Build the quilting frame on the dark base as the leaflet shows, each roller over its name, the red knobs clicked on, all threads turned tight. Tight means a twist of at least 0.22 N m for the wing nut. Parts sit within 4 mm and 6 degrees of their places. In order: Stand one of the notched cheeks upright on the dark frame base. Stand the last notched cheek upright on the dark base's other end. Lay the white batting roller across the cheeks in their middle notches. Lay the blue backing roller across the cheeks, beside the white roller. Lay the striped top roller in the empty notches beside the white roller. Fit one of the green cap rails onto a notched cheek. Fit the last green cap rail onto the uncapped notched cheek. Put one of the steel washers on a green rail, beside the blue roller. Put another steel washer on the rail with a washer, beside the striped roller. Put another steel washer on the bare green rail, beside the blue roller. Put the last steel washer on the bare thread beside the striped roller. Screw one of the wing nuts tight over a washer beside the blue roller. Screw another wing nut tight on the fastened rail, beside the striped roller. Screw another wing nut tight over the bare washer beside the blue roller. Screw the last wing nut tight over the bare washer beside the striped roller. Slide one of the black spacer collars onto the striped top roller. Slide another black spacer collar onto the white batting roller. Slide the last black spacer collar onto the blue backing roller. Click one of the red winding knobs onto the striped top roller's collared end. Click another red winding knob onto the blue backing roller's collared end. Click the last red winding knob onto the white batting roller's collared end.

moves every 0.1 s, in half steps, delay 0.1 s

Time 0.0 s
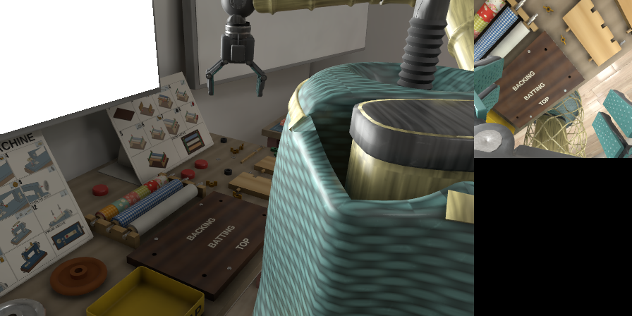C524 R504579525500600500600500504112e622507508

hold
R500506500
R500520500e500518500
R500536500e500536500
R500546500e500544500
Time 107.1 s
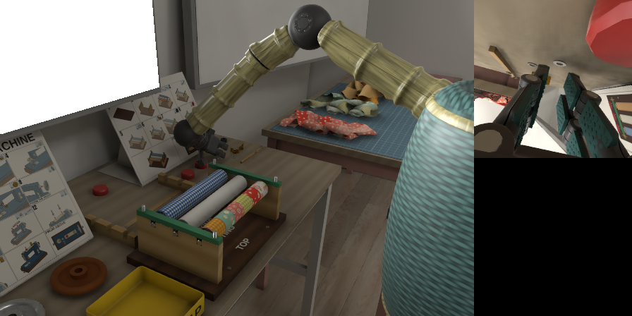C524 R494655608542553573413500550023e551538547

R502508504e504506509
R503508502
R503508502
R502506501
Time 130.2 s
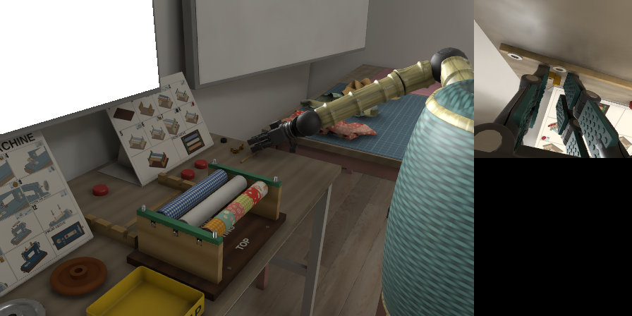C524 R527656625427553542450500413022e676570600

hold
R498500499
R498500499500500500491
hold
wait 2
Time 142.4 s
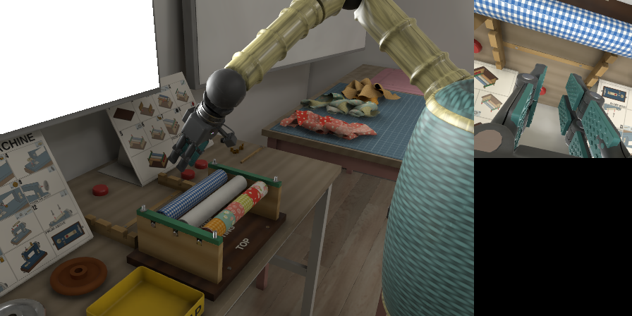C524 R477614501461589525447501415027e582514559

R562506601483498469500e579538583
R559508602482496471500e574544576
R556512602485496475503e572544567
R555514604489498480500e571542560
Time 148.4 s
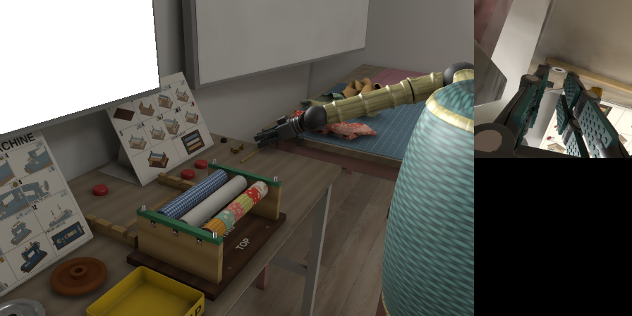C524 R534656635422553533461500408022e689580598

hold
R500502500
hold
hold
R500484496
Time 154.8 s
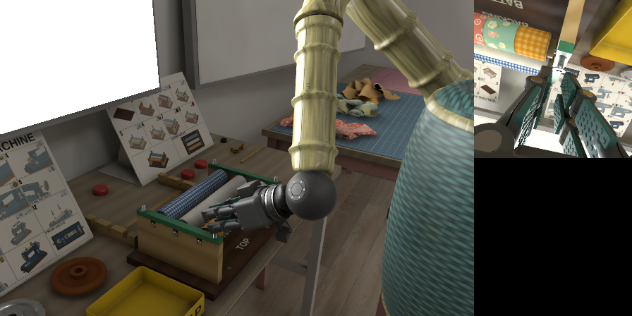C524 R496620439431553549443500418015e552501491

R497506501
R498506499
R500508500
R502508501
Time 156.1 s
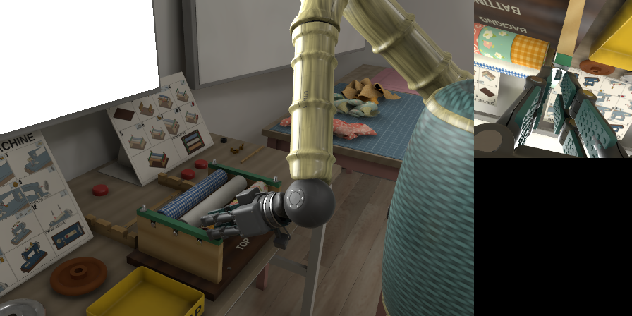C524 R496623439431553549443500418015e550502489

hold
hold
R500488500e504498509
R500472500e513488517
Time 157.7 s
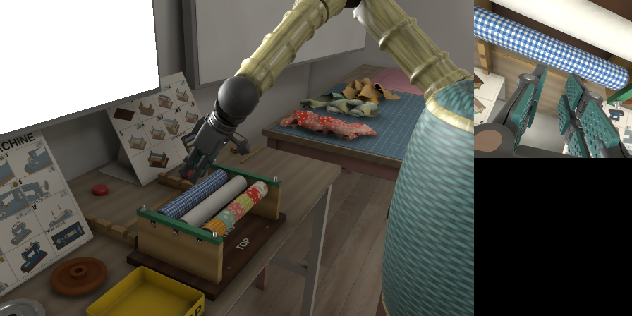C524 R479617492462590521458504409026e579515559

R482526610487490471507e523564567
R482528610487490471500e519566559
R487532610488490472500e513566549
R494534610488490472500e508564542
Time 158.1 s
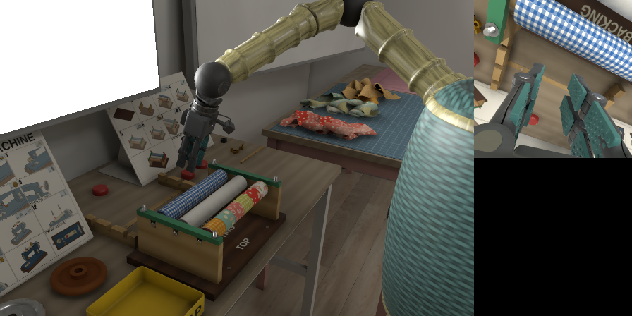C524 R476623517482598509466502406033e584530572

R506540605489488475500e510560538
R519548602492482479500e519556539
R534556592496476486500e531548539
R547560583500470496500e545544542
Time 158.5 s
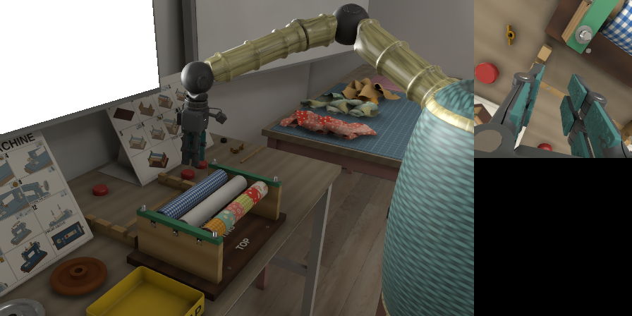C524 R478633540499600500478499402033e588543581

R549558570500470500500e550540541
R545552558500474500500e545532533
R531544539502482501500e529524522
R515540518e510520511
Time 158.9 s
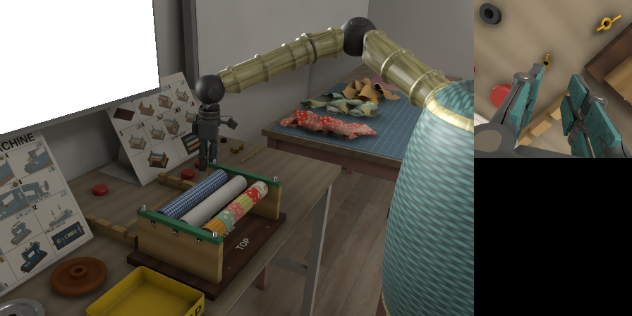C524 R488646555500600499499499400033e598550589

R505528503
R500512500501500498500
hold
R499498497
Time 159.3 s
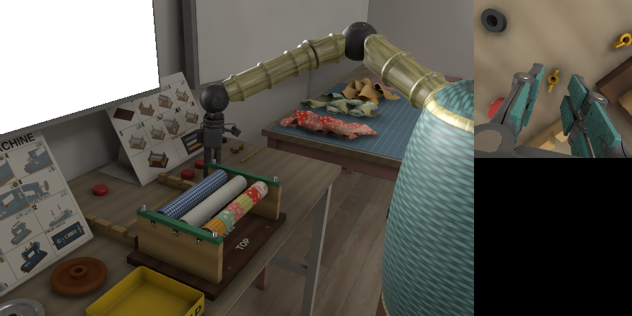C524 R489651556500600500501500400033e597552589

hold
hold
hold
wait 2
R499510497500504500493
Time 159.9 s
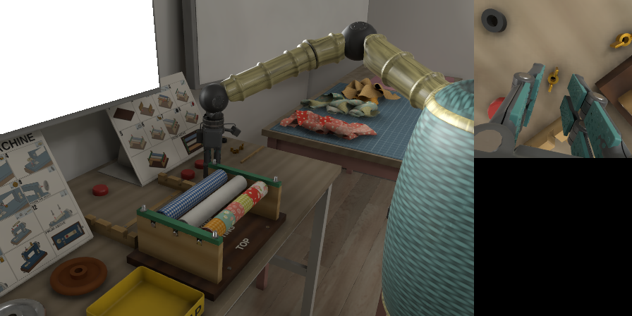C524 R489651556500600500501500400033e597552589

R499520497500506500500
R500528500500506500500
R500532500500506500500
R501530498
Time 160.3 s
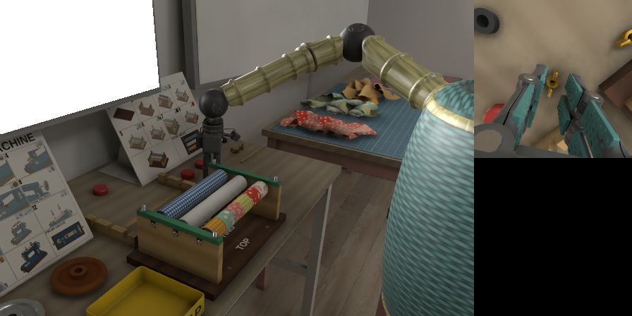C524 R489655556501600500496500400026e596553589

R498522499e498516503
R500512500
hold
hold
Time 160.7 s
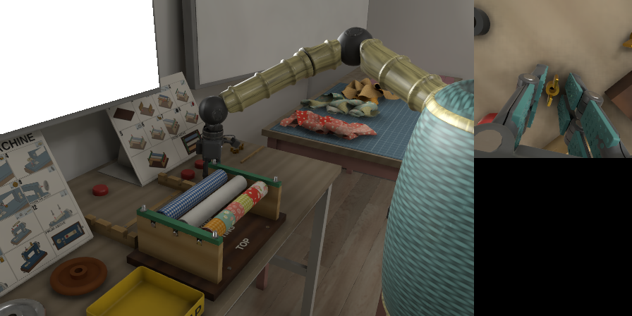C524 R489660556501600500496500400026e595556589

R499498497500500500482
hold
hold
R500500500
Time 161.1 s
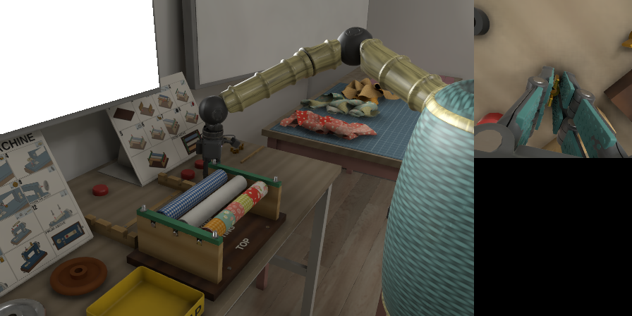C524 R489660556501600500496500400011e595556589

hold
R500500500500500500496
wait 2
R500484500
R501464498
R509444489500502500500
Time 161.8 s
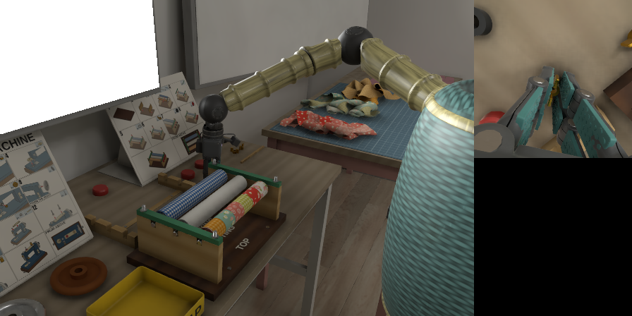C524 R489656556500600499496500400011e596554589

R518432478500506500500e525464501
R525420468500510500500e531458499
R530412460500514500500e531450495
R530408453500516500500e527446490
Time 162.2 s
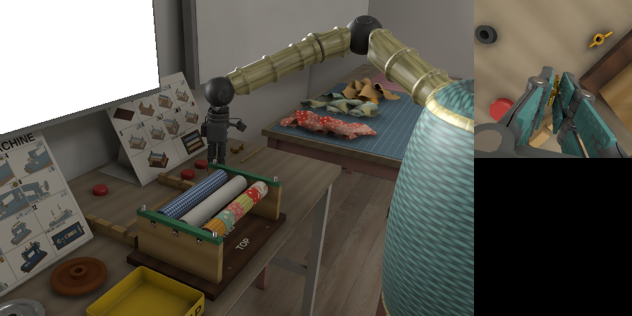C524 R495639549499600500488500401011e602544589

R524410447501516498500e520446486
R521416440499516497500e511448481
R520426433498516499500e505452480
R513450431498516499500e493462480
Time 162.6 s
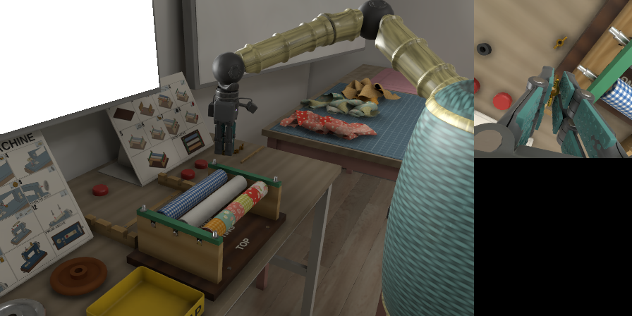C524 R500621537499600500476500403011e606533585

R506474434498512499500e481472477
R500498449499508497500e480486483
R499506467500506500500
R500506484
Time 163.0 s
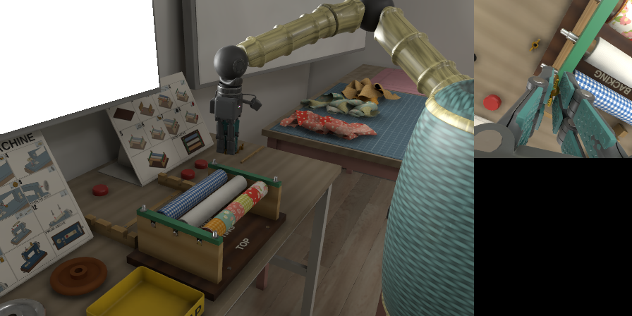C524 R500618525500600500469500405011e602529581

hold
hold
hold
R489502503
R477504507
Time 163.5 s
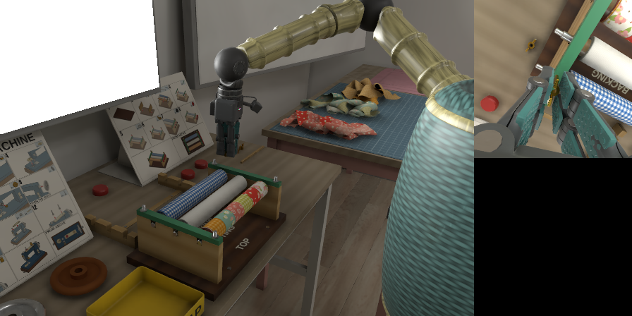C524 R500618525500600500469500405011e602529581

R466508510
R463508511
R473510510
R485512505500500500500
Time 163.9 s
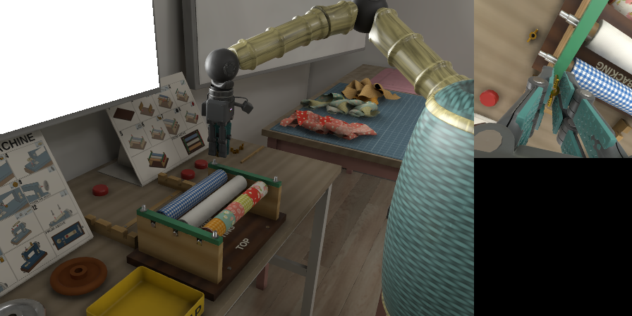C524 R493620527500600500469500405011e596530579

R495508501
hold
R500500500
hold
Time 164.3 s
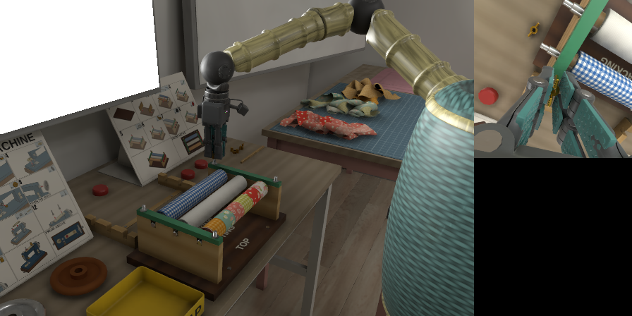C524 R492622528500600500469500405011e595531579

hold
hold
R501500498e500506504
R501504498
R500508500
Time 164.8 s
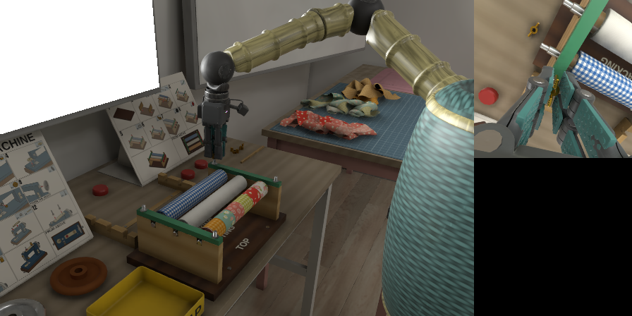C524 R492622528500600500469500405011e595532580

R498510499
R498508499
R500508500
R500510500
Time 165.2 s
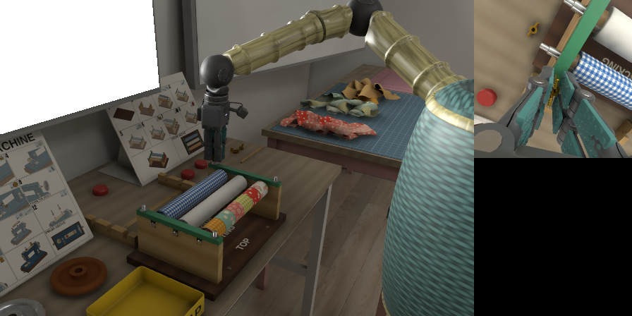C524 R492624528500600500469500405011e595532580

R500510500
R500500500
hold
hold
hold
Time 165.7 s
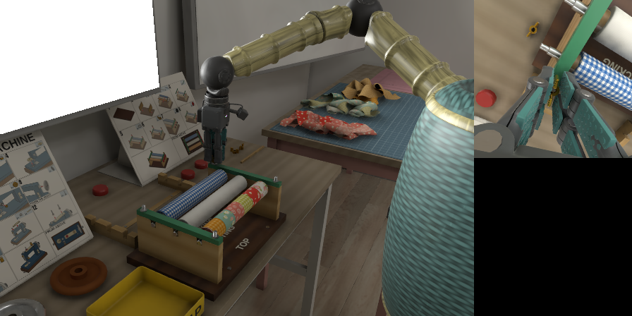C524 R492625528500600500469500405011e595533580

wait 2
R500500500500508500500
R500500500500544500500
R501500498500582500500e497470482
R501500498500600500500
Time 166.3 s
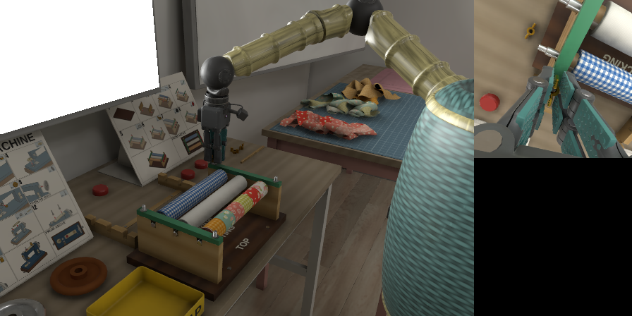C524 R492625528500600499448499415011e594529578

R501500498500606500500e494464475
R501500498500608500500
R500500500498608499500e494460471
R501500498498608499500
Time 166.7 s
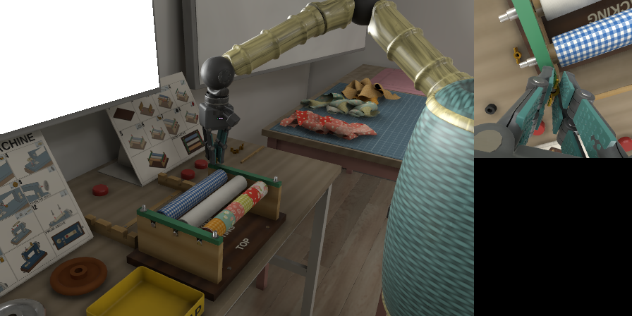C524 R492625528499600500405499469011e594522574

R501502498500608500500e492456463
R501502498501608498500
R501502498499606497500e488456456
R501502498500606500500
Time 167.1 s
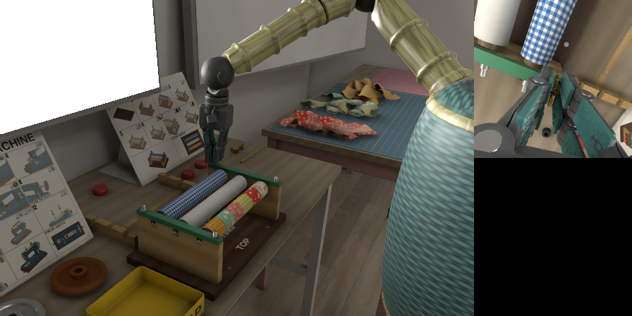C524 R492625528500600500418500558011e592510563

R501502498500608500500e488454449
R501502498500608500500
R501502498501606498500e481454441
R501502498499608497500
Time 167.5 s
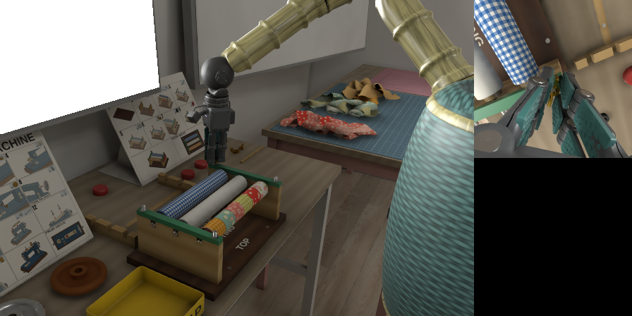C524 R492625528499600500476500597011e590502554

R501502498498608499500
R501504498500606500500e479460425
R501504498501596498531
R501504498501522498500
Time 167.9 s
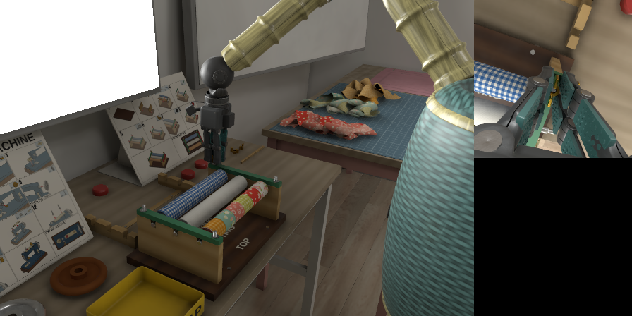C524 R492625528500600499563501578011e585491536

R501502498500432500500e513526549
R501500503500392500500
R501500503500384500500e522550582
R498498496500382500500
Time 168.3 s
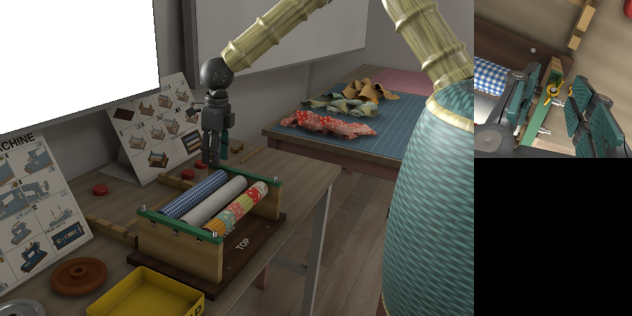C524 R492625528500600500520500598042e588499549

R498498499500382500500e517552570
R499500502500386500500
R500500500500388500500e513552556
R499500497500388500500
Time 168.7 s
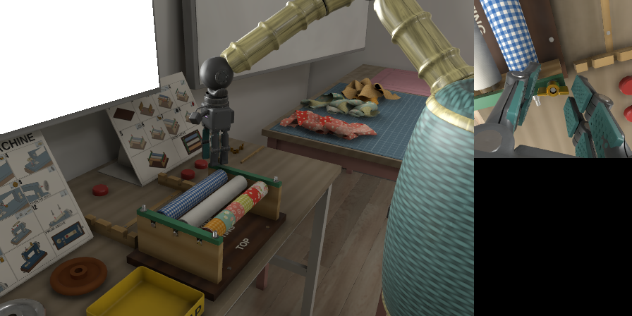C524 R492625528501600500436501577042e591510563

R500500500500390500500e512550547
R500500500499392502500
R500500500500392500500e508544537
R501500498500394500500
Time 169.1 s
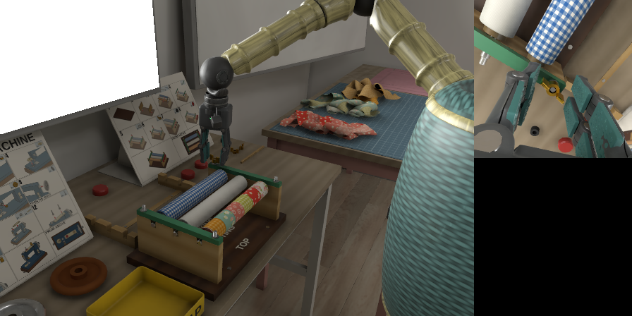C524 R492625528500600500400500503042e593521572

R499500497500394500500e505542531
R500500500500428500466
R500500500500510500500
R499500497500580500500e498470480
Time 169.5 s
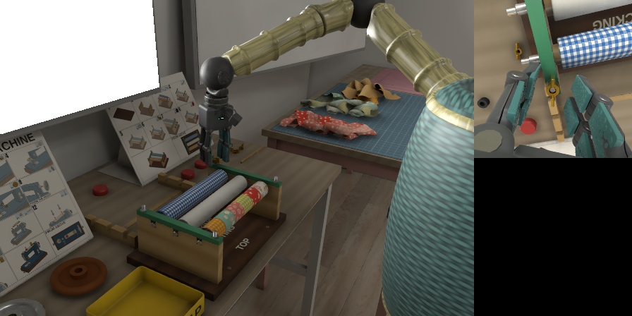C524 R492625528500600500415500447038e594525575

R499498497500604500500
R500500500500606500500e496458467
R500500500500606500500
R500500500500606500496e492456463
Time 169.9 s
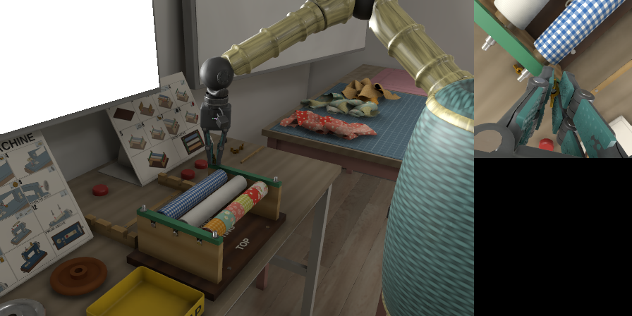C524 R492625528500600500402500521011e593516568

R501500498500610500504
R501500498500612500500e489452452
R501500498501612498500
R501500498500614500500e484450440
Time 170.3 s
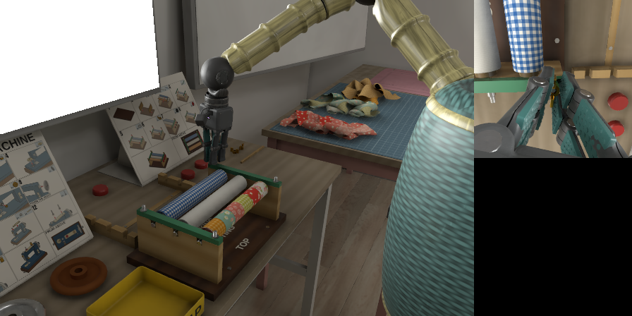C524 R492625528500600500451500587011e590505558

R500500500500618500500
R500502500498616499500
R501502498501616498500e480454423
R501502498501616498532
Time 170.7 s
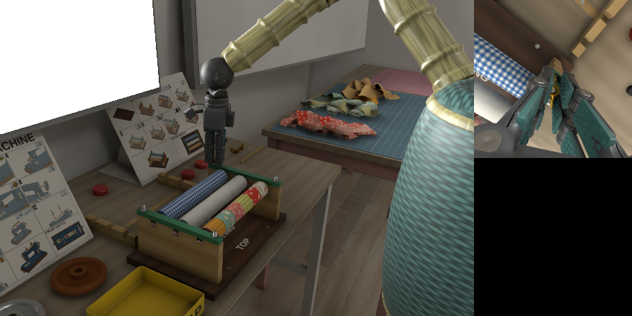C524 R492625528500600499537501593010e587494543

R500502500501556498500
R500500500500460500500
R501500503500400500500e521540575
R501500503500382500500
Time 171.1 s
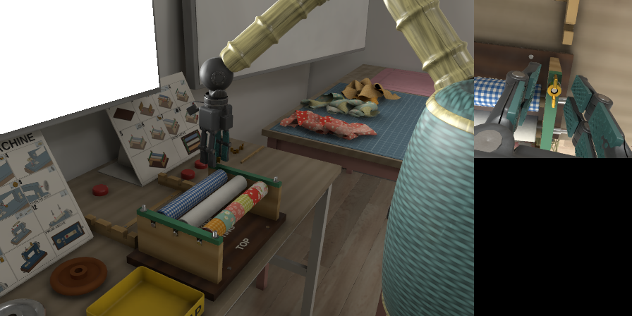C524 R492625528500600500547500588043e587496545

R498498499500382500500e517552577
R498498496500384500500
R500500500500386500500e515552562
R502500501500386500500
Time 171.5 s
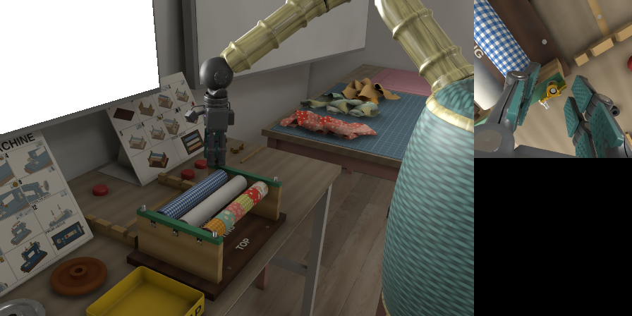C524 R492625528500600500460500592043e591507560

R500500500500388500500e512550551
R499500497500392500500
R500500500500394500500e509548540
R500500500500394500500
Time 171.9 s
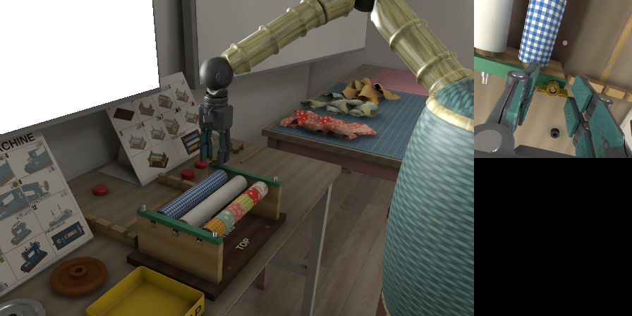C524 R492625528501600500405501531043e593518570

R500500500500396500500e508544535
R499500497499394502500
R501500498500402500466e505538526
R500500500500474500500
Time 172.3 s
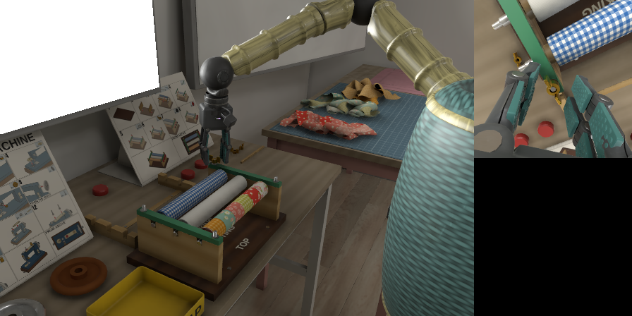C524 R492625528500600500412500453043e594527576

R498500499500560500500
R499498497500600500500e496462475
R501498498500606500496
R500500500500608500500e494456466
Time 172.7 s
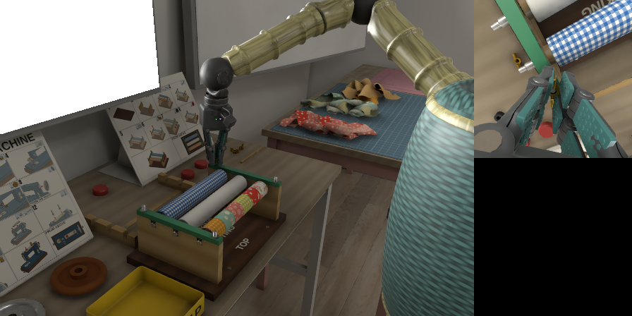C524 R492625528500600500400500493011e593520572

R501498498500608500500
R501500498500608500500e493454461
R500500500500608500500
R500500500500610500500e489452452
